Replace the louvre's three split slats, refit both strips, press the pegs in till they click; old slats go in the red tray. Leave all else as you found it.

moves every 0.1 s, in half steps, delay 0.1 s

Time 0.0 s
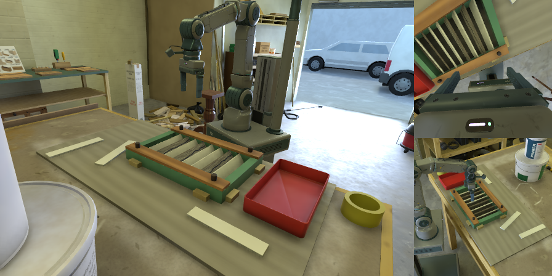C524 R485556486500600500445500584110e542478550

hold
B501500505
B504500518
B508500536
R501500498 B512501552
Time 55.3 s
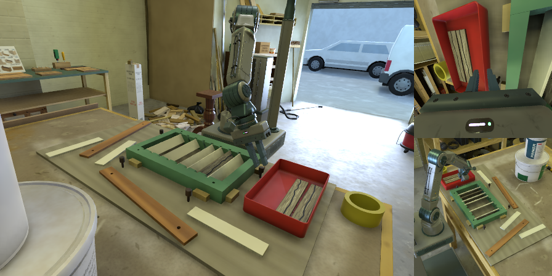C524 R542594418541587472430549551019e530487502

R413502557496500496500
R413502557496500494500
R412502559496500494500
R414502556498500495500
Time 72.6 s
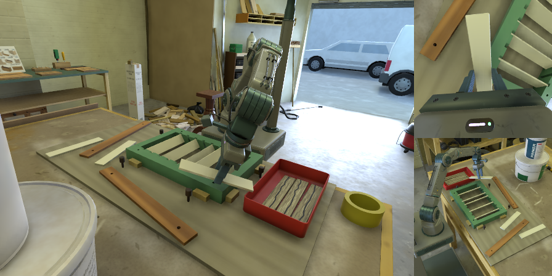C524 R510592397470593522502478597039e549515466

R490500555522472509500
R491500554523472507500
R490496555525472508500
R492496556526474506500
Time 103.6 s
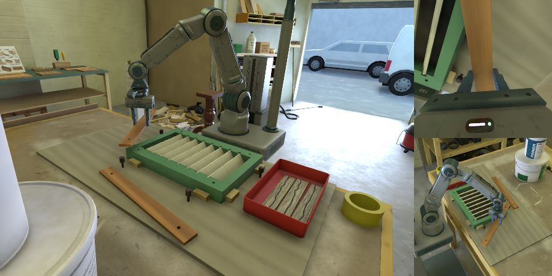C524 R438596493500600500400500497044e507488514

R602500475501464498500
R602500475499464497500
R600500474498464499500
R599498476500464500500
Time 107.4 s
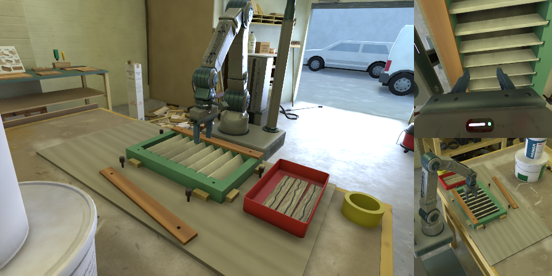C524 R496594455500600501439501421062e526483514

R442500415499504502500
R443500413499504502500e472534426
R443500413500504500500e472538426
R444500412498504499500
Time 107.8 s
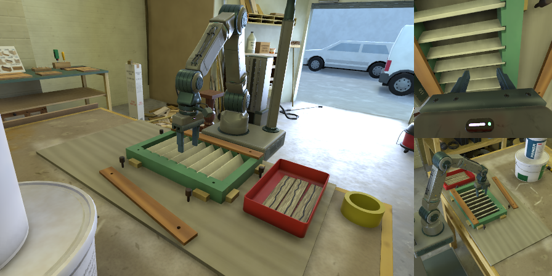C524 R483594436500600501436501423062e519491497

R441500412497504501500
R442500415499504502500
R443500413500504500500
R444500412498504499500
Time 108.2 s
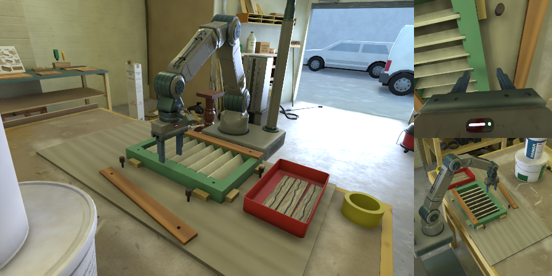C524 R471594417501600501434501425062e511502483

R443500413497504501500
R444502416
R450512421499502502500
R466536447
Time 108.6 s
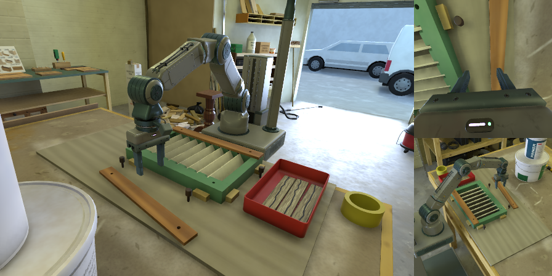C524 R459594398501600501432501427062e502521470

R484556474498502499500
R494554490
R497542496
R501522498499500502500
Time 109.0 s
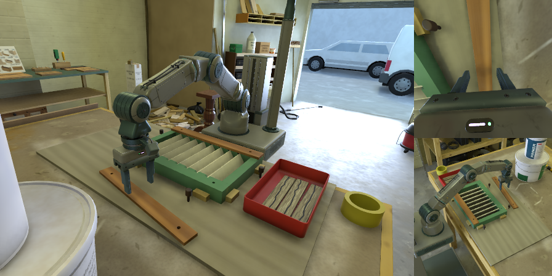C524 R455605393502600501431502427062e499529466

R502506501
hold
hold
R500512500
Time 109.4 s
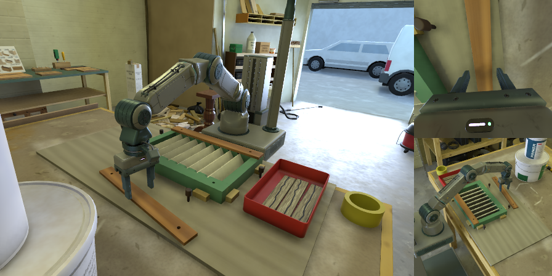C524 R455607393501600500431501427062e499529466

R500524500
R498528499
R500524500
R500514500
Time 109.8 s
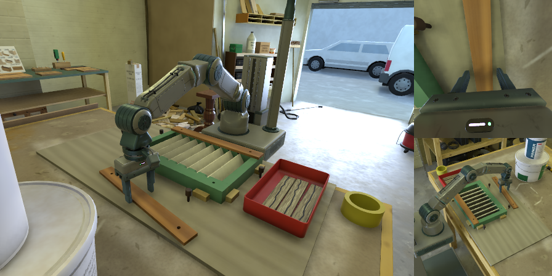C524 R455611393501600500431501427062e498531465

hold
R500500500
R500500500498500499468
hold
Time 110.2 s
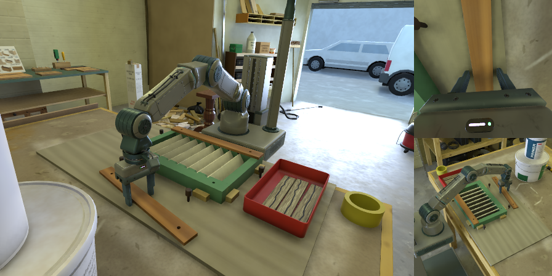C524 R455613393501600500431501427060e498531465

hold
hold
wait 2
R500482500
R500460500
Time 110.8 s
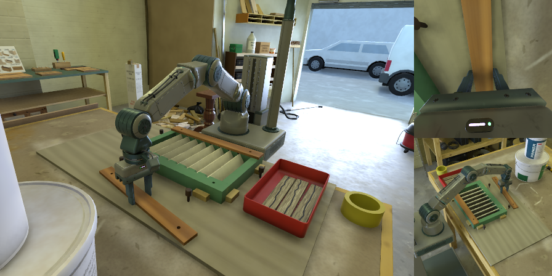C524 R455613393501600500431501427044e498530465

R499432502e513480506
R502418505e515474510
R513430520502498501500e516456521
R522458540502496501500
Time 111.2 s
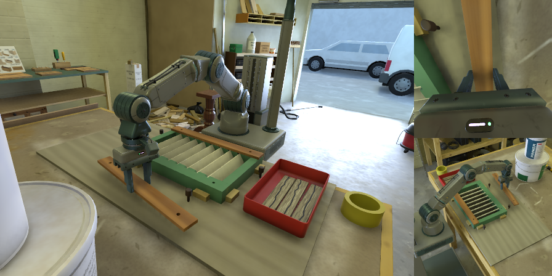C524 R455598393501600499431500427044e501523468

R537482565500494500500
R546496583500492500500
R552500593500490500500
R550502592500490500500
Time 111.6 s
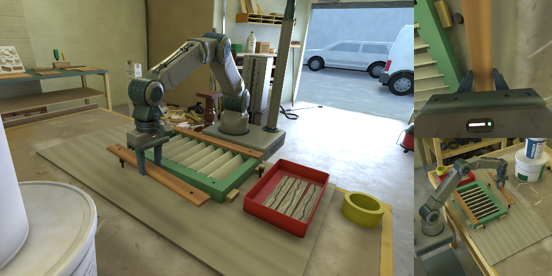C524 R464595408500600500435500424044e508505481

R547506584501490498500
R541510570503492499500
R525518544503496499500
R511524519
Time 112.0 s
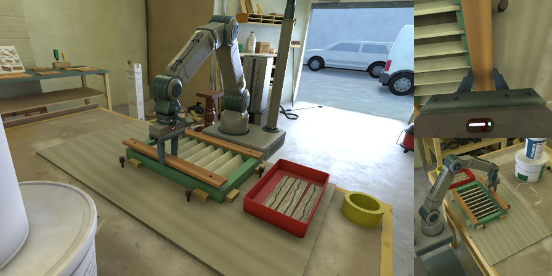C524 R473597425500600500441500420044e513496490

R502518505
R500508500500500500500
R500500500
hold
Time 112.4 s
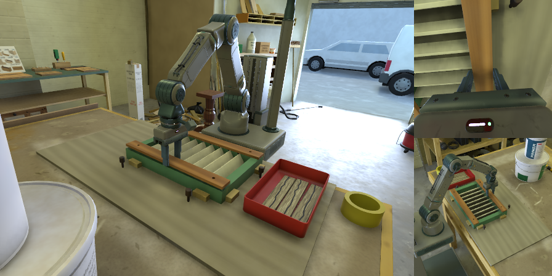C524 R474600426501600500441500419044e513497490

hold
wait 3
R500502500500498500500
R500504500
R500508500
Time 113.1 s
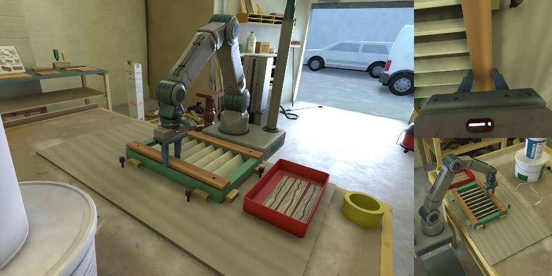C524 R474601426501600500442500419044e513497490

R500508500498500499518
R500506500
R500502500500500500500
R500500500
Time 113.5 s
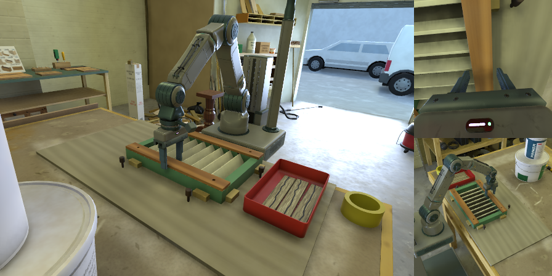C524 R474602426501600499442500419062e512497489

hold
hold
R500484500
R502470496
R510462480
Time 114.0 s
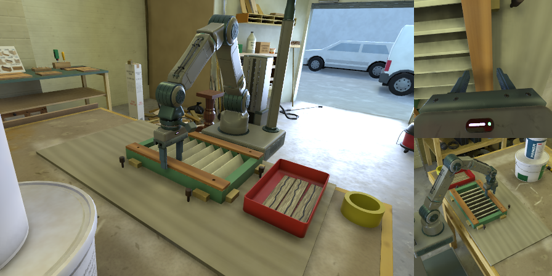C524 R474600426501600500442500419062e513496491

R521464457500500500476
R534478432e517518466
R539490417e518532451
R543498410e514538445
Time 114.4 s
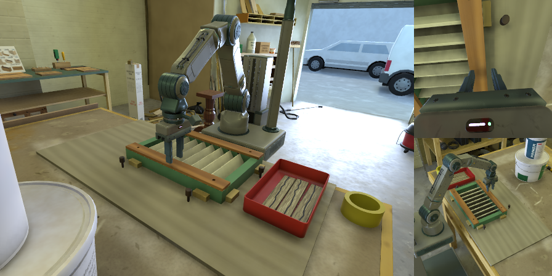C524 R479594415501600500442500419038e516500484

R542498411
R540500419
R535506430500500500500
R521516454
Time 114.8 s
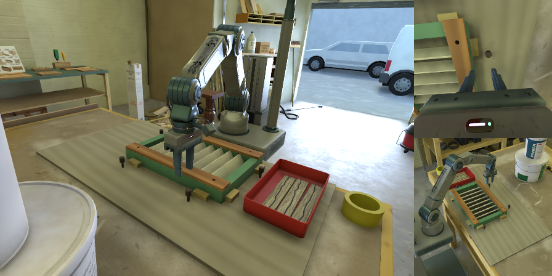C524 R488593397501600500441501419038e518509473

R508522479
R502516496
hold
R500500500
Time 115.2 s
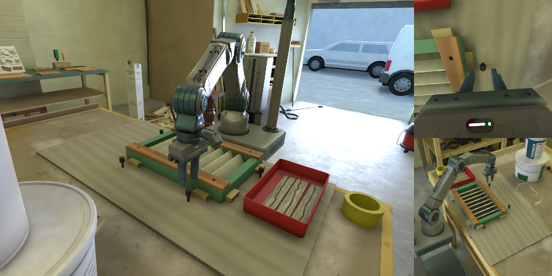C524 R490597393501600500441501419038e518512471

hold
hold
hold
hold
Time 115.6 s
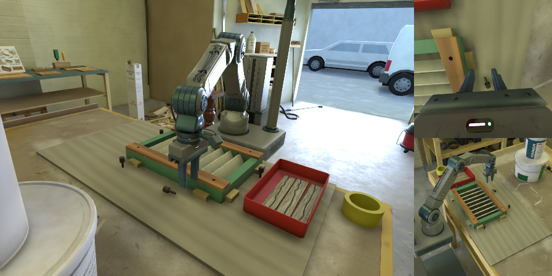C524 R490597392501600500441501419038e518512471

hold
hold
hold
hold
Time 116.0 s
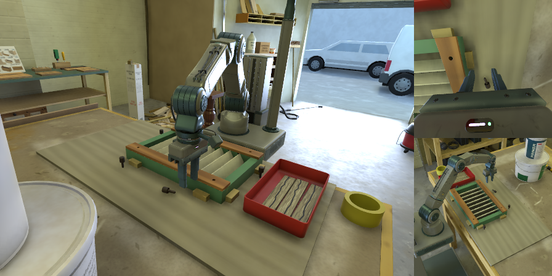C524 R490597392501600500441501419038e518512471

hold
R494502504498498495493
R485506508496496489500
R470510514492492480500
R463514520487488473500
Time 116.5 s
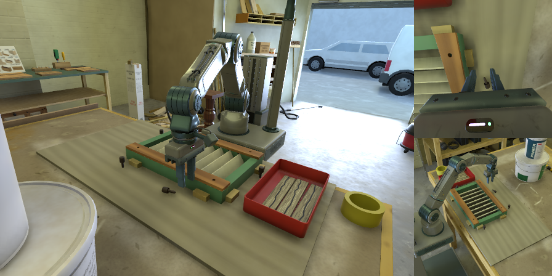C524 R487598394509600497444503417031e513512472

R457514523484486470500
R457514523485486468500
R458514522484486470500
R458514522484486470500
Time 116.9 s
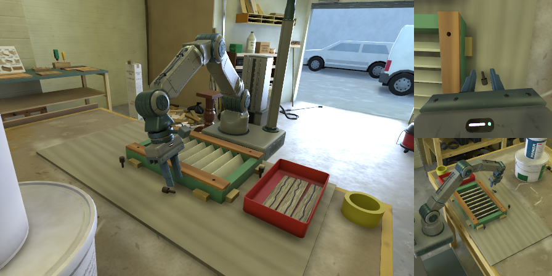C524 R478601399532594488454504411031e497514478

R457512523483488471500
R460512522483490471500
R470508516487492478500
R479506510489494486500
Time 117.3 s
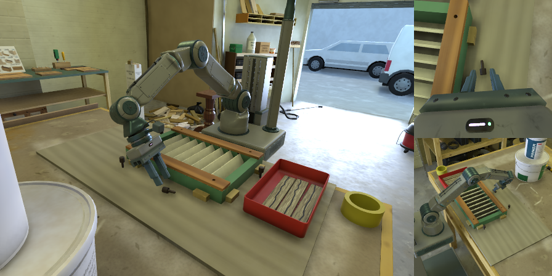C524 R469603403551584481462502407031e483521483

R491502504
hold
R500498500500500500500
R500500500
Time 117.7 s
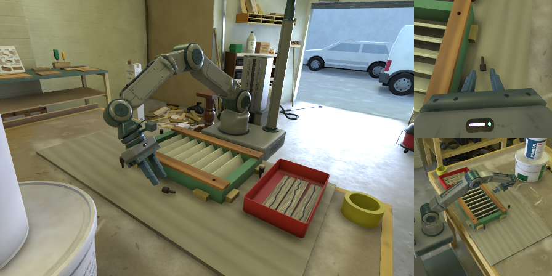C524 R468603404554582479464500407031e481522483

hold
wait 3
R508510497
R516520495501498498500
R520526492
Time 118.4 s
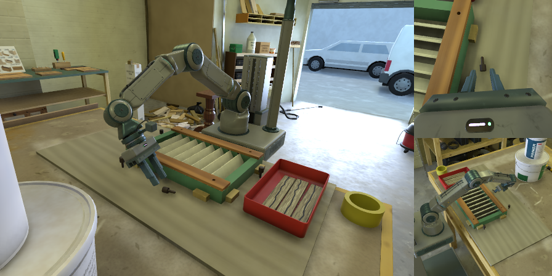C524 R469605403554582479464500407031e481523483

R517526493
R515522496
R511518496
R505510498
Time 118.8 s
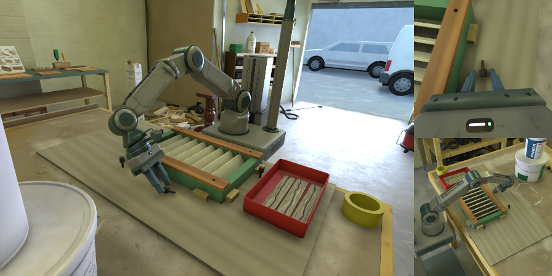C524 R473610402555581480464501407031e481525481

hold
hold
R500500500500500500469
hold
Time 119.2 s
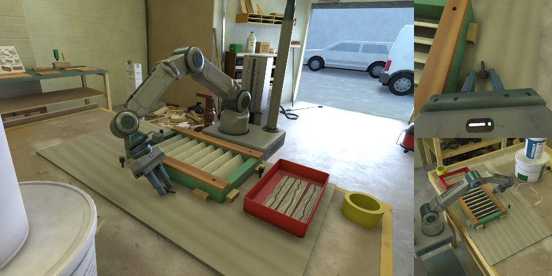C524 R473611402555581480464501407029e481525481

hold
hold
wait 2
R500480500
R500458500
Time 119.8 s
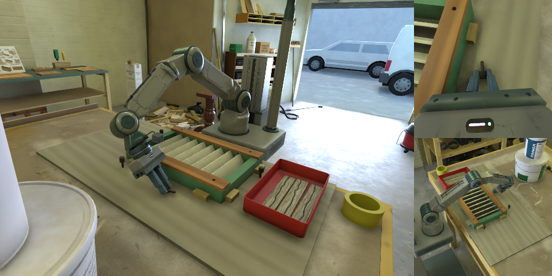C524 R473610402555581480464501407016e481524481

R500428500e521470508
R502410501502500501500
R507416499501498507500
R511440501497498514500
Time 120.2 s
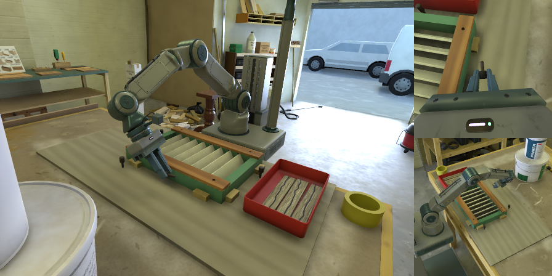C524 R474593402553583481465500406016e487517484

R518472500497496523500
R522492500497494532500
R526502497497492537500
R527504500499492538500
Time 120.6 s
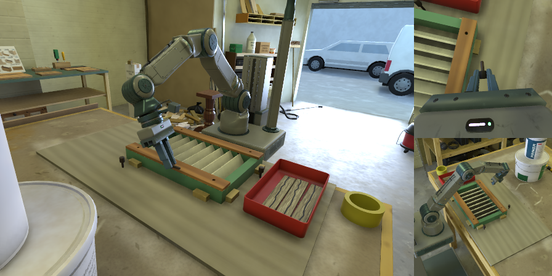C524 R479590402534592480470491405016e497507486

R527504500499492538500
R528502498499492538500
R527500500501492538500
R527500500502492537500
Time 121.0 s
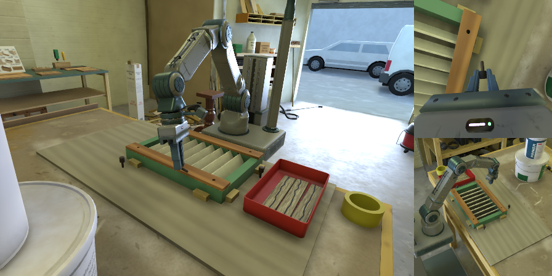C524 R484591402508598481479483404016e510500487

R527500500502492537500
R525498499502492537500
R527498500504492538500
R528498498504492538500
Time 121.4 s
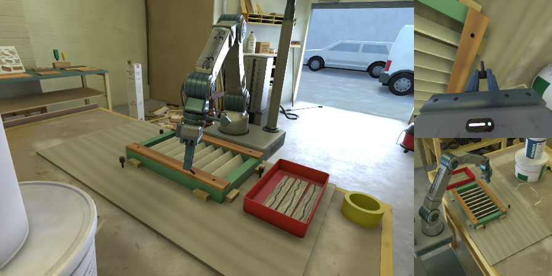C524 R490590402482597482490480402016e523496487

R528498498504492538500
R527498500505492538500
R527496500506492537500
R529496501506494537500
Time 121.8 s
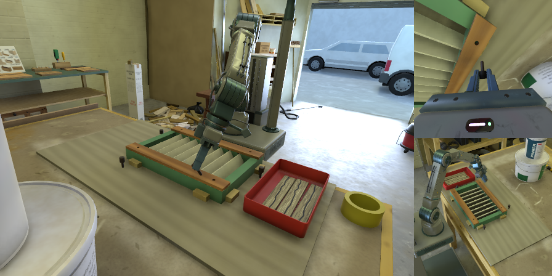C524 R496590402457589484501483402016e536496486

R529496501506494537500
R529496501508494538500
R528496498508494538500
R530494499508494538500
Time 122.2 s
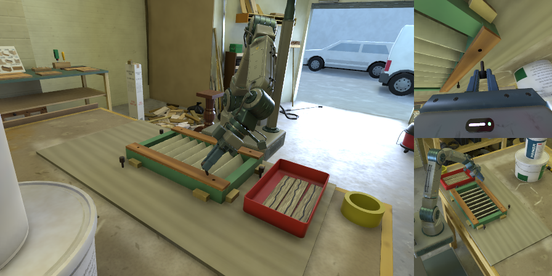C524 R502589401435575485510489401016e549498483

R529494501509496536500
R526496502509496531500
R516506499507498521500
R509516500503500513500
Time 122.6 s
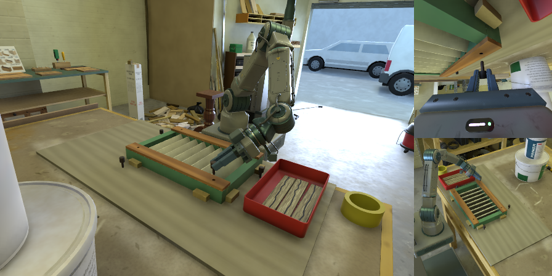C524 R507589401420559487514498401016e559503480

hold
hold
R499500502
hold
